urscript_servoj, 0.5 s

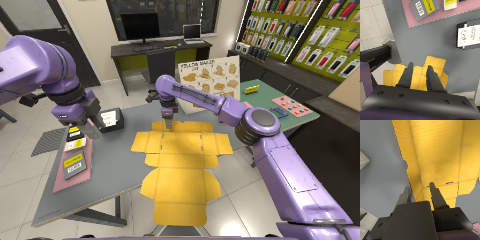R joints 98 0 88 59 -45 -113 -172, 554 53 78, 0 0 -100, -100 3 0, 50. L joints 157 64 53 118 -11 -126 3, 379 268 231, 0 0 -100, 100 0 0, 35. Torso joints 675. Base. Head 0 46. Camera 131 0 532, 70 0 -72, 0 -100 0
servoj([1.7089, 0.0036, 1.5367, 1.0302, -0.7834, -1.9736, -3.0024]) # right
rq_move(121) # right
servoj([2.7439, 1.1144, 0.9282, 2.0636, -0.1920, -2.1912, 0.0441]) # left
rq_move(160) # left
set_torso([0.675])
set_base([0.000, 0.000, 0.0000])
set_head([-0.0020, 0.8011])

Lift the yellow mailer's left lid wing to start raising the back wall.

servoj([1.8171, 0.2958, 1.5491, 1.3395, -0.6823, -1.8407, -2.5227]) # right
servoj([2.7431, 1.1150, 0.9283, 2.0650, -0.1937, -2.1899, 0.0440]) # left
set_base([0.000, 0.000, -0.0001])
